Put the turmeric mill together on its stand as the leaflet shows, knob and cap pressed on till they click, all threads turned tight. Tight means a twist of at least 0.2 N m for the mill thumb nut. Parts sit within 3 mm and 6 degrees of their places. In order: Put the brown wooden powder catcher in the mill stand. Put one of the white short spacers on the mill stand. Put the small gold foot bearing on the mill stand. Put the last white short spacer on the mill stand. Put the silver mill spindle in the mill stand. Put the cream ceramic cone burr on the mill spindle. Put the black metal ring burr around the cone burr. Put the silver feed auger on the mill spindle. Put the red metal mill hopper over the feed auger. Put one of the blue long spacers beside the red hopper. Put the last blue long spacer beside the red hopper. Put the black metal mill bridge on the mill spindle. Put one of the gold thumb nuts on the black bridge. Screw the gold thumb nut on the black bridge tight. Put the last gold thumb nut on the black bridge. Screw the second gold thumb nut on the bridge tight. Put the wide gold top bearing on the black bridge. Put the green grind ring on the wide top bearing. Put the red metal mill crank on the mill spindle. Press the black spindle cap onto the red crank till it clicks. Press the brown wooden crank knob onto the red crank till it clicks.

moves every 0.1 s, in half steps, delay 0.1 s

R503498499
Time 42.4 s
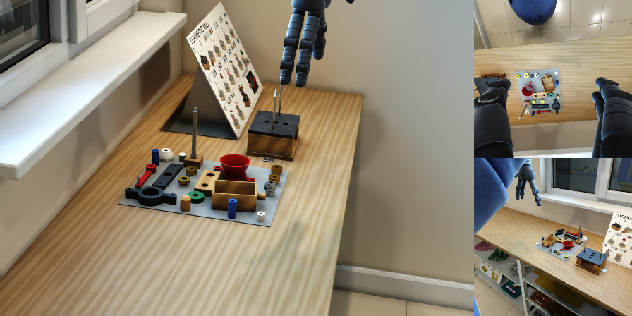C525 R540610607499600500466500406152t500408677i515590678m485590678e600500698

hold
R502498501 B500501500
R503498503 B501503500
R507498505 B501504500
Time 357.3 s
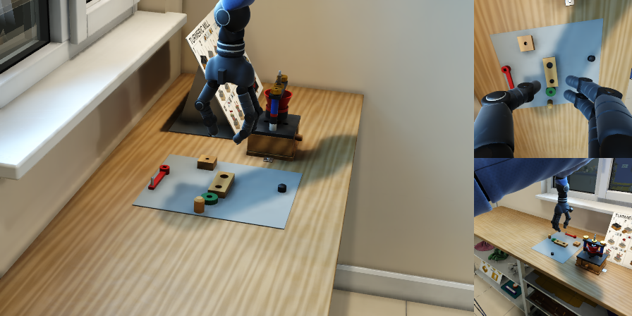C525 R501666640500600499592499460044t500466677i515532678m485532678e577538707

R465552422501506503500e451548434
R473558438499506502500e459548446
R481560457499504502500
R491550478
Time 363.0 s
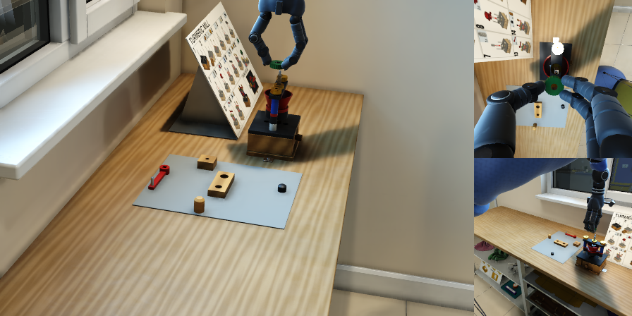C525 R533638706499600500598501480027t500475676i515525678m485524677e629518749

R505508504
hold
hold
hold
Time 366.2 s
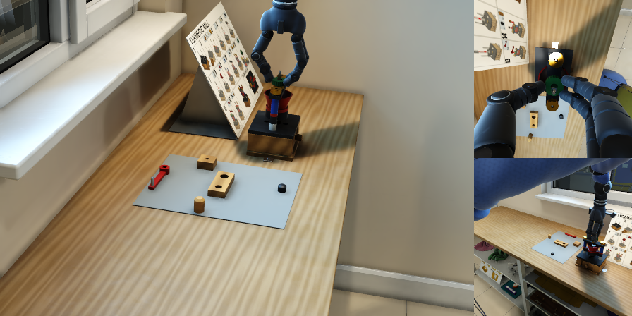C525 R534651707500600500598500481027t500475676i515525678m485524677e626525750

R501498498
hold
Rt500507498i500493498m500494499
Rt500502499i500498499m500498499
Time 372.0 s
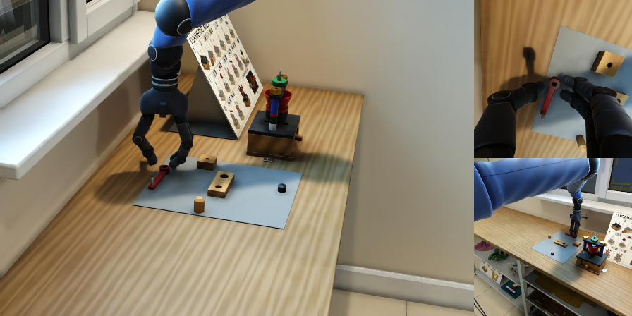C525 R466691659500600500600500502028t500474677i515524678m485524678e563562689

R503514499
R503508499
hold
hold
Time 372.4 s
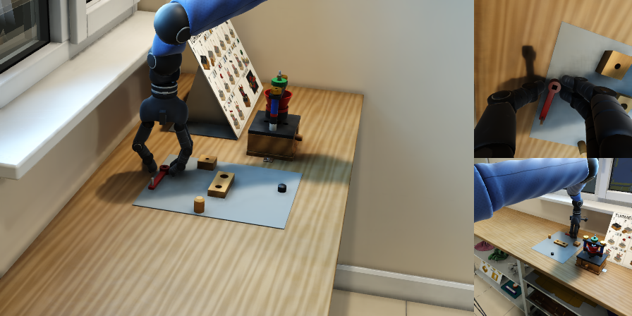C525 R466694659500600500600500502028t500474677i515524678m485524678e563563689

Rt500505500i500496500m500496500
Ri500495500m500495500
Rt500506500
Rt500506500i500495500m500495500
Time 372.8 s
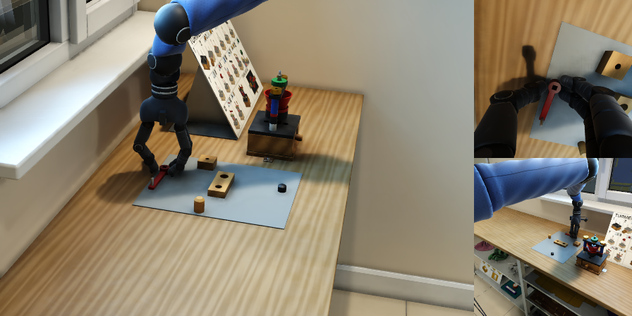C525 R466694659500600500600500502019t500479677i515520678m485520678e563563689

Rt500505500i500495500m500495500
Rt500503500i500495500m500495500
Rt500504498i500498499m500498499
Rt500510496i500494498m500495498
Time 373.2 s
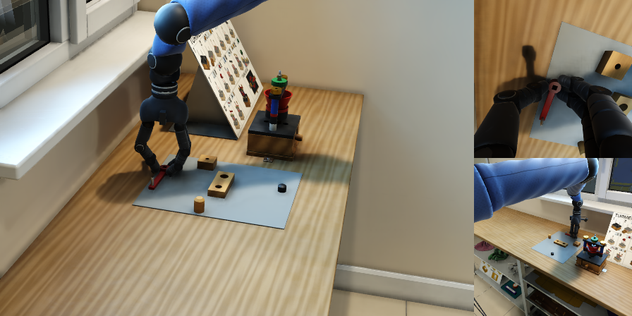C525 R466694659500600500600500502014t500481677i515518679m485517678e563563689

Rt500515493i500490496m500491496
Rt500516493i500488495m500489495
Ri500487495m500488496
hold
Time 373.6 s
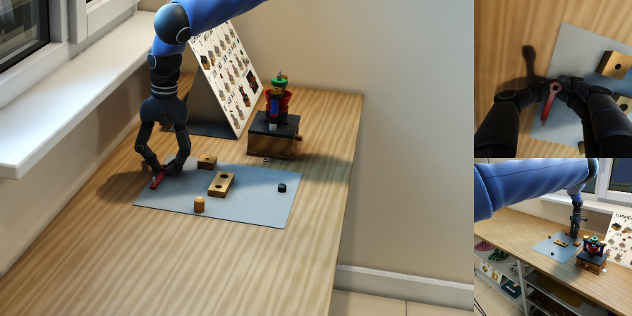C525 R466694659500600500600500502011t500484676i515518678m485517677e563563689

Rm500489496
hold
hold
R503482499
R503468499500502500500
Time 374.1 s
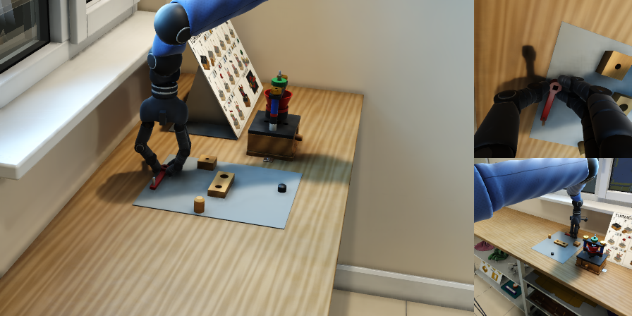C525 R466694659500600500600500502011t500484676i515518678m485517678e563562690

R508456503500508500500
R514452507500516500500
R521452514500526500500
R528460516498534499500
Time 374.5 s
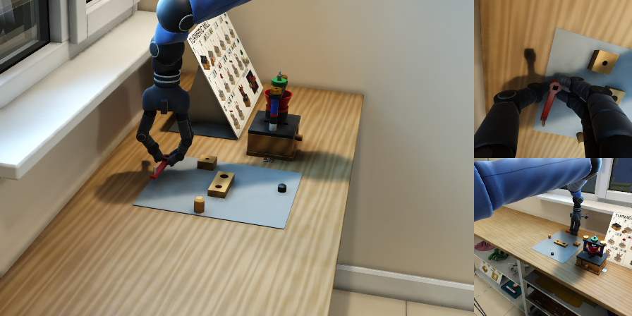C525 R468685660499600500600501493011t500484676i515518678m485517678e566557695

R532468517498536499500
R530468519499538497500
R530466519499538497500
R530466517498538499500e519490532
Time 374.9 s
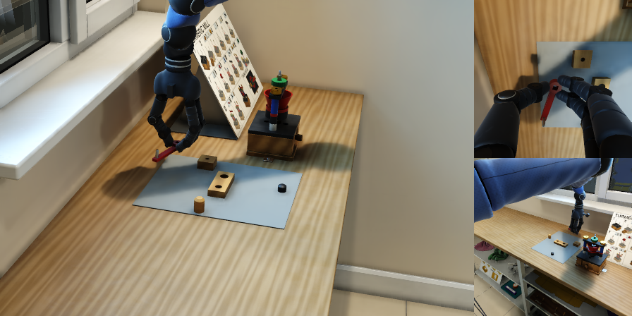C525 R474678664499600499594500466011t500484676i515518678m485517678e572555705

R531466519498538499500e522490535
R531466519499536497500
R530468519499536497500
R530468517500538500500
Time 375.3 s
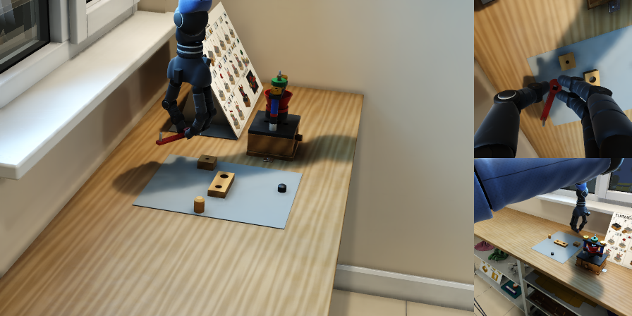C525 R481671669499600498581500441011t500484676i515518678m485517678e578552714

R530468517500538500500
R531466519499538497500e521482524
R530466519499536497500e523470520
R530466517498536499500e524474523
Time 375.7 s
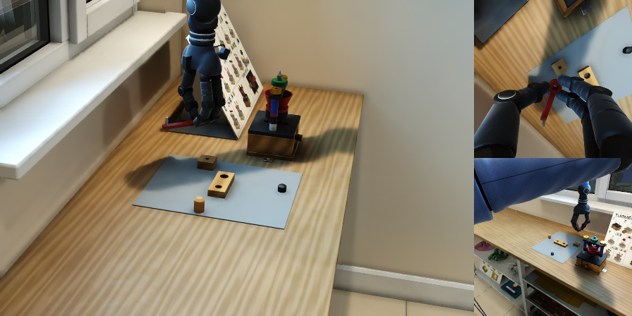C525 R487665674499600498561499420011t500484676i515518678m485517678e584547721

R532470517498538499500
R531470519498538499500e525484526
R530472519499538497500e523474519
R530472517499538497500e523480519
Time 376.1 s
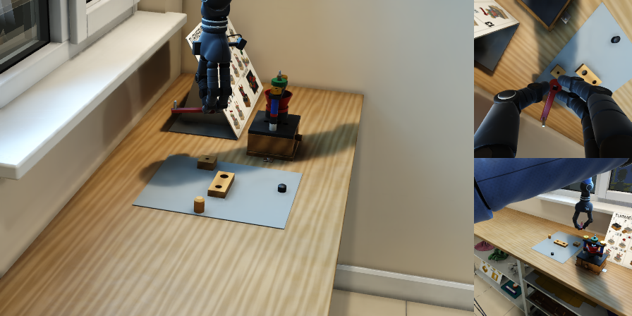C525 R493659678498600497536498407011t500484676i515518678m485517678e590542727

R530474517500536500500
R531476519500536500500
R531474519498538499500e527478520
R530474519498538499500e526470515
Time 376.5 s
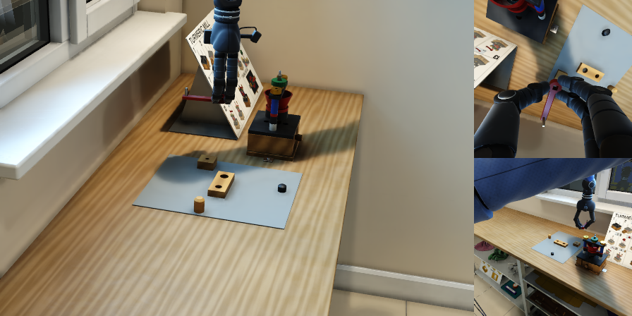C525 R500654682497600497508497400011t500484676i515518678m485517678e597538733

R530474517500536500500e526488522
R530478517500536500500e527500526
R530480519500538500500
R531480519500538500500t500514495i500487495
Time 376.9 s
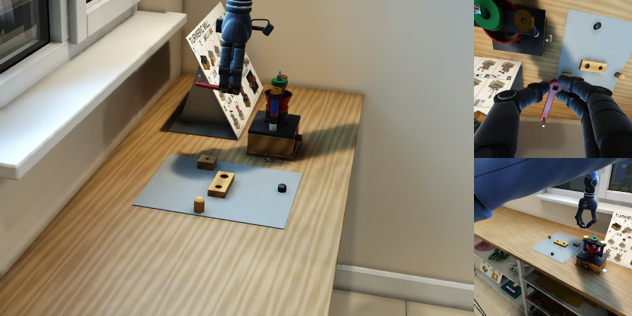C525 R506649687496600497480496402011t500484676i515518678m485517678e604536739

R532480517500538500500e530494523
R530480517500538500500e528474512
R531482515500536500500e526476511
R530482517500536500500e529494521
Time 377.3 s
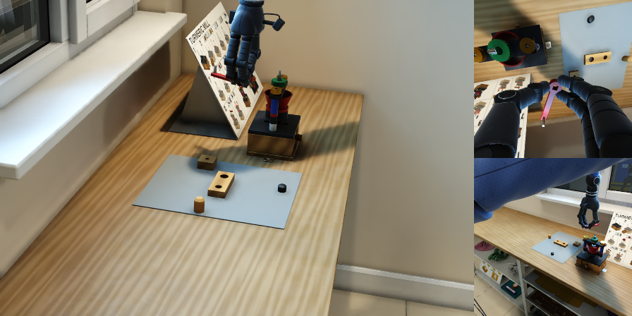C525 R512646691494600498453496412011t500483676i515518678m485517678e611531743

R531484519500538500500e529504525
R530486519500538500500e528506522
R530486517500538500500e528506522
R530484517500536500500e529486514
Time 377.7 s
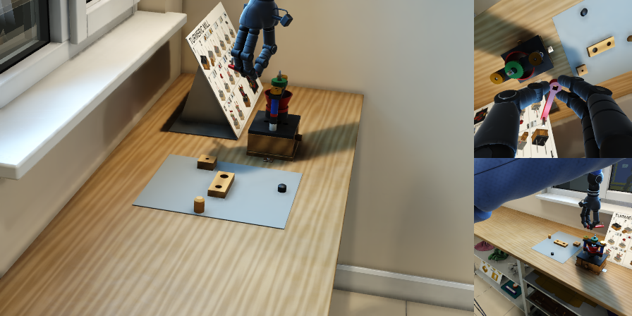C525 R519643696493600499431495428011t500483676i515518678m485517678e617532748

R532484517500536500500e528476510
R530484517500538500500e528484512
R530486517500538500500e528496516
R530486519500538500500
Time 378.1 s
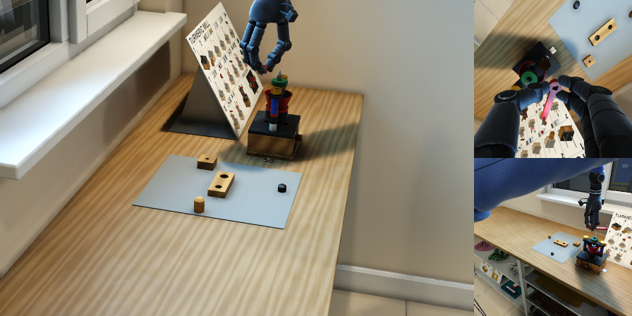C525 R525641700493600501413494451011t500483676i515518678m485517678e624527750

R530484517500536500500
R530484517500536500500e526500515
R530486517502538501500e527480507
R529490514502536501500e524476504
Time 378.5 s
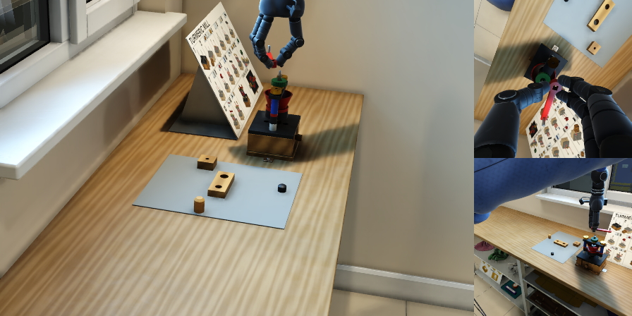C525 R531638705493600502403494477011t500483676i515518678m485517678e630526753

R522498510500526500500e517492506
R513508506500514500500
R506508502
hold
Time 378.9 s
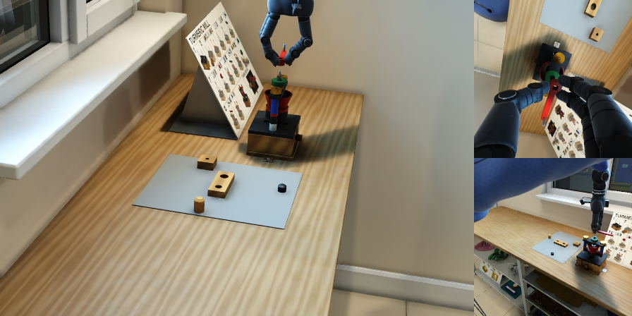C525 R535639707493600504400493493011t500483676i515518678m485517678e633525754

hold
hold
hold
hold
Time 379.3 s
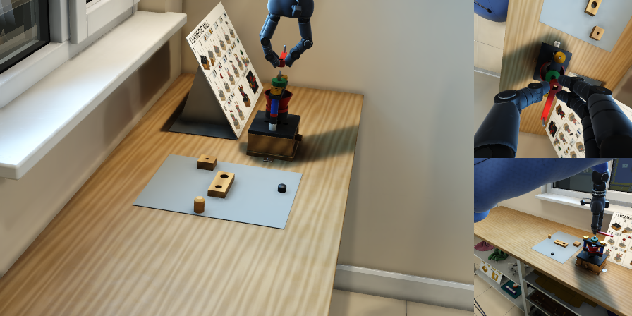C525 R535639707493600504400493493011t500483676i515518678m485517678e633525754

R501496498500502500500
hold
R501496496
hold
hold
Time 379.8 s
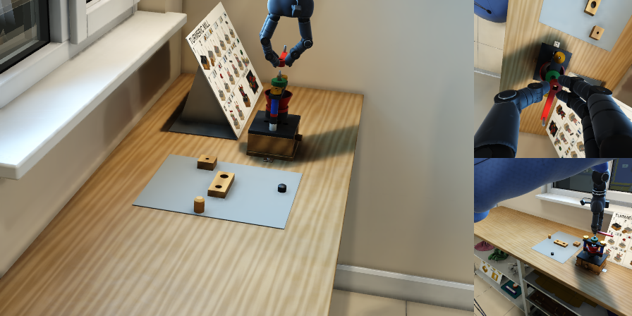C525 R535639707493600504400493494011t500483676i515518678m485517678e633525754

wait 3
R501506498499502496500
R500514500498504493500
R500518500
R503516499
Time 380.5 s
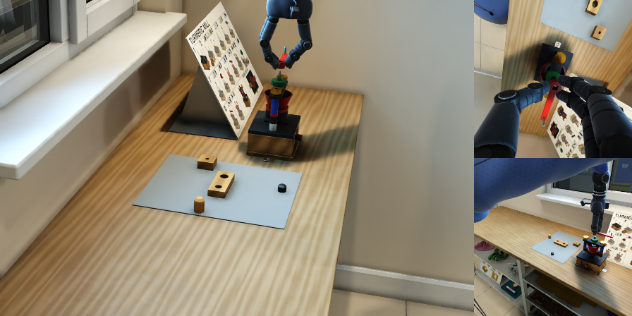C525 R535641707496600503400496495011t500483676i515518678m485517678e631526754

R503514497500500500500
R503512497
R501512496
R501510498
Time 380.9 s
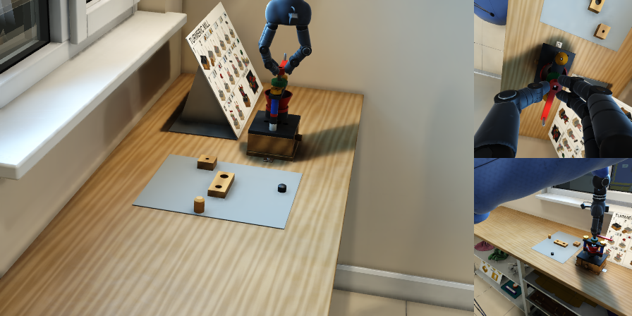C525 R535645707496600503400496495011t500483676i515518678m485517678e630528754

R501506498
hold
hold
hold
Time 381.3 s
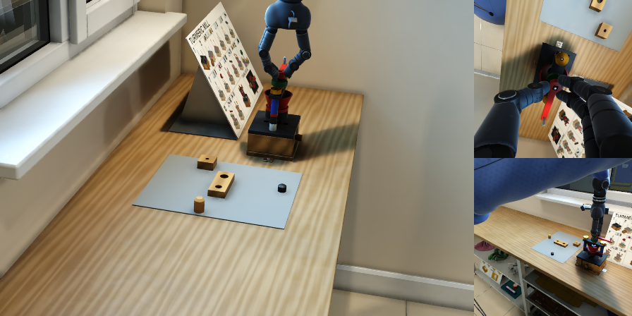C525 R535647707496600503400496495011t500483676i515518678m485517678e630529754

R501502496
R501508496
R501506498
R501500498
hold
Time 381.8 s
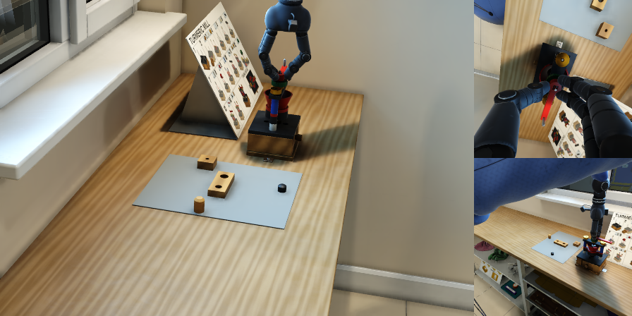C525 R535648707496600503400496495011t500483676i515518678m485517678e629530754

hold
Rt500510496i500490496m500491496
Rt500503499i500496499m500497499
Rt500499500i500501500m500501500
Rt500498500i500502500m500502500
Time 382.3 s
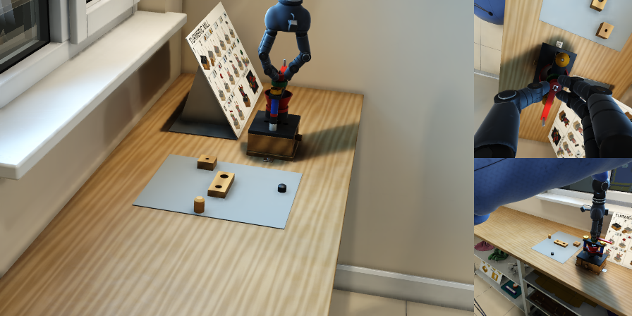C525 R535648707496600503400496495012t500482677i515518678m485517678e629530754

Rt500497500i500504500m500504500
Rt500496500i500504500m500504500
Rt500494500i500506500m500506500
Ri500503500m500504500
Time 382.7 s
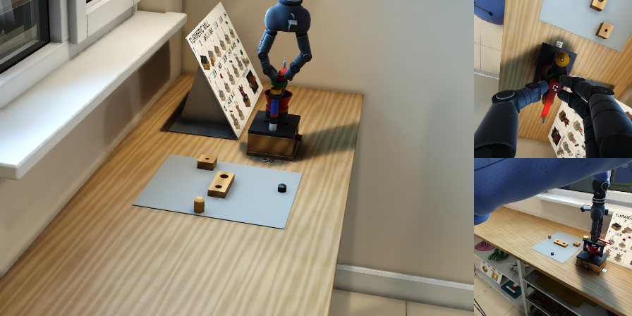C525 R535648707496600503400496495020t500478677i515522678m485521678e629530754

hold
hold
hold
hold
R501484496e499492496
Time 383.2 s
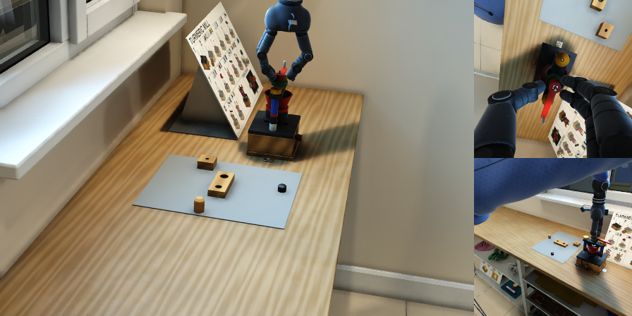C525 R535648707496600503400496495027t500474677i515524678m485524678e629530754

R502470494500498500500t500501500
R501464484500492500500t500504499i500497500m500498500
R502470471501484498500t500502500i500498500
R501486454501474498500t500504499i500497500
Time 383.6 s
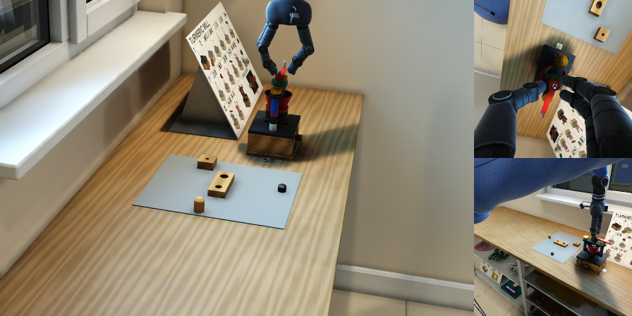C525 R535642705496600502401497489023t500477676i515523678m485523678e629526753

R502504439499466497500t500499500i500499500e470496481
R503514436499462497500t500499500e469498481
R501514435500462500500e469500481
R503516436500464500500e470504483
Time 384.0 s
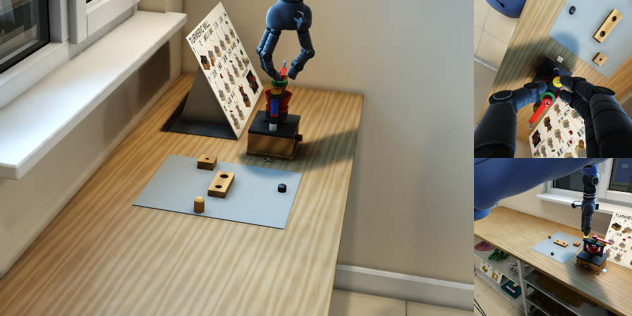C525 R536645692497600502407498463023t500477676i515522678m485522678e623524748

R503518436498464499500e468506483
R503522437498464499500e465508479
R503528437498462499500
R503532436499462497500
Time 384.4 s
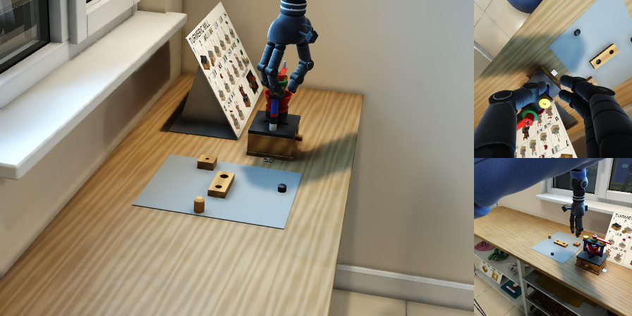C525 R536650678498600500421498439023t500476676i515522678m485522678e615525743

R503536436501464498500
R501542435500464500500
R503548436500464500500e455522472
R503552437500462500500e452522467
